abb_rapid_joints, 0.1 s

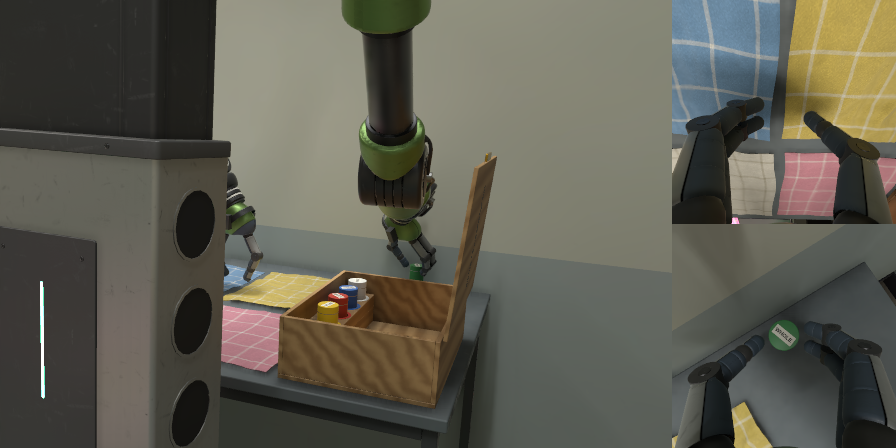R joints -8 33 55 29 -44 97, 816 -124 860, 47 -21 -86, -41 -91 0, 44, tips 0 -31 145, 12 30 147, -12 30 147. L joints 8 14 87 41 -102 89, 575 219 847, 0 0 -100, -1 -100 0, 44, tips 0 31 146, 12 -30 147, -12 -30 147. Torso joints 670. Base. Camera -559 -438 1200, 92 35 -18, 36 -93 5
T_ROB_R: MoveAbsJ [-7.9,32.8,54.9,28.7,-43.9,97.2], vmax, fine, tool0;
T_ROB_R: g_MoveTo 43.6;
T_ROB_R: Set_thumb [0.0,-30.9,145.5];
T_ROB_R: Set_index [11.5,30.0,147.0];
T_ROB_R: Set_middle [-11.5,29.7,146.6];
T_ROB_L: MoveAbsJ [8.3,13.5,87.3,40.7,-102.5,89.1], vmax, fine, tool0;
T_ROB_L: g_MoveTo 43.6;
T_ROB_L: Set_thumb [0.0,31.0,145.7];
T_ROB_L: Set_index [11.5,-29.8,146.8];
T_ROB_L: Set_middle [-11.5,-29.8,146.8];
Set_torso [669.9];
Set_base [0.0,0.0,0.0];

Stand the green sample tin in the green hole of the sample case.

T_ROB_R: MoveAbsJ [-7.8,32.9,54.7,29.2,-43.8,96.6], vmax, fine, tool0;
T_ROB_R: g_MoveTo 44.2;
T_ROB_R: Set_thumb [0.0,-31.3,145.4];
T_ROB_R: Set_index [11.5,30.5,146.9];
T_ROB_R: Set_middle [-11.5,30.0,146.6];
T_ROB_L: MoveAbsJ [8.3,13.5,87.3,40.7,-102.4,89.1], vmax, fine, tool0;
T_ROB_L: g_MoveTo 43.9;
T_ROB_L: Set_thumb [0.0,30.9,145.6];
T_ROB_L: Set_index [11.5,-30.5,146.7];
T_ROB_L: Set_middle [-11.5,-30.5,146.7];
Set_base [-0.1,-0.1,0.0];
